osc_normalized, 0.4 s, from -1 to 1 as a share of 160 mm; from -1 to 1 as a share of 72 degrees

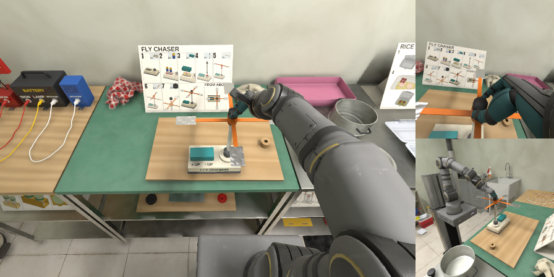R 465 85 282, 20 52 -83, 93 -37 0, 16, tips 13 18 105, 13 55 106, 6 38 52. Base. Head 1 50. Camera 15 160 698, 64 1 -77, 1 -100 0

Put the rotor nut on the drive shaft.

[0.004, 0.003, 0.001, -0.039, 0.007, 0.149, 0.51, -0.004, -0.049, 0.004, -0.002, 0.048, 0.005, 0.000, 0.000, 0.000, 0.000, 0.000, 0.000, 0.000, 0.000]
